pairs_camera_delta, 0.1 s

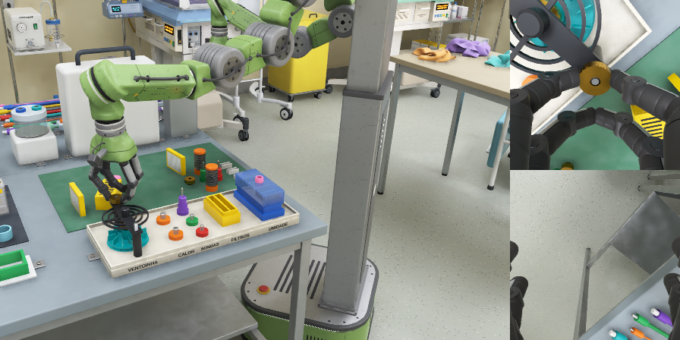R -130 -342 1958, -3 90 43, -33 40 -86, 126, tips 18 -74 147, 18 74 147, -18 74 147, -18 -74 147. L -296 49 1173, -1 86 50, -96 -14 23, 19, tips 18 17 145, 18 -17 146, -18 -4 141, -18 5 141. Base. Camera 650, 3 -90 -43

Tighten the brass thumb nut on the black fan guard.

R: position x=+0 y=+0 z=+1 rotation rx=-0.1 ry=+0.0 rz=+0.1 | L: position x=+4 y=-1 z=+0 rotation rx=-0.3 ry=+7.8 rz=+3.4 grip=-15 thumb thumb_x=+0 thumb_y=-35 thumb_z=-21 index index_x=+0 index_y=+48 index_z=-34 middle middle_x=+0 middle_y=+35 middle_z=-28 ring ring_x=+0 ring_y=-35 ring_z=-28
